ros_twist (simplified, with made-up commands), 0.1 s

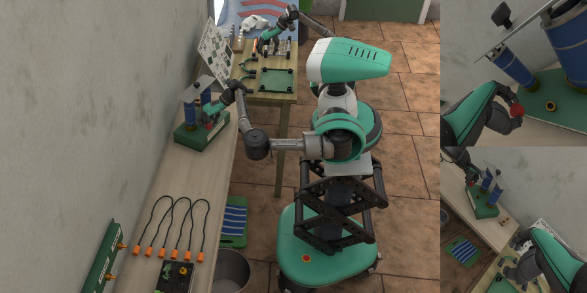R 353 -432 272, 0 -1 -100, 98 20 -1, 42, tips 15 18 125, 24 75 125, 7 76 126, -10 40 66, -21 39 60. L 583 -41 119, 11 10 -99, -95 -29 -13, 25, tips 15 -27 124, 24 -67 125, 6 -67 125, -10 -43 56, -22 -42 51. Base. Camera 289 1436 1316, 12 -74 -66, -99 -15 -2

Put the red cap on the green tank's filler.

right_twist: {linear: {x: 0.000, y: 0.000, z: 0.000}, angular: {x: 0.00, y: 0.00, z: 0.00}}
right_gripper: {position: 0.042}
right_thumb: {thumb_x: 0.000, thumb_y: 0.000, thumb_z: 0.000}
right_index: {index_x: 0.000, index_y: 0.000, index_z: 0.000}
right_middle: {middle_x: 0.000, middle_y: 0.000, middle_z: 0.000}
right_ring: {ring_x: 0.000, ring_y: 0.000, ring_z: 0.000}
right_little: {little_x: 0.000, little_y: 0.000, little_z: 0.000}
left_twist: {linear: {x: 0.003, y: -0.159, z: -0.034}, angular: {x: 0.04, y: -0.02, z: 0.52}}
left_gripper: {position: 0.011}
left_thumb: {thumb_x: 0.000, thumb_y: 0.000, thumb_z: 0.000}
left_index: {index_x: 0.000, index_y: 0.000, index_z: 0.000}
left_middle: {middle_x: 0.000, middle_y: 0.000, middle_z: 0.000}
left_ring: {ring_x: 0.000, ring_y: 0.000, ring_z: 0.000}
left_little: {little_x: 0.000, little_y: 0.000, little_z: 0.000}
cmd_vel: {linear: {x: 0.000, y: 0.000}, angular: {z: 0.00}}
